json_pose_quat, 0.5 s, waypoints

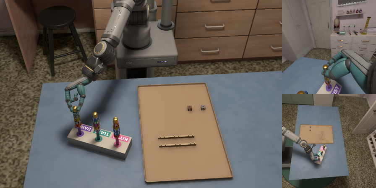R 603 -246 1016, 74 -3 -67, -9 -99 -6, 4, tips 14 27 104, 13 49 106, 5 37 54. Base. Camera 1371 -81 1852, -70 5 -71, 8 100 0
{"arm": {"position": [0.603, -0.246, 1.016], "rotation": [0.009, -0.913, 0.054, -0.404], "gripper": 0.004, "thumb": [0.014, 0.027, 0.104], "index": [0.013, 0.049, 0.106], "middle": [0.005, 0.037, 0.054]}, "base": [0.000, 0.000, 0.000]}

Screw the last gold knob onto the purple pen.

{"arm": {"position": [0.606, -0.246, 1.015], "rotation": [0.009, -0.913, 0.055, -0.403], "gripper": 0.000, "thumb": [0.014, 0.036, 0.101], "index": [0.014, 0.041, 0.103], "middle": [0.006, 0.037, 0.053]}}
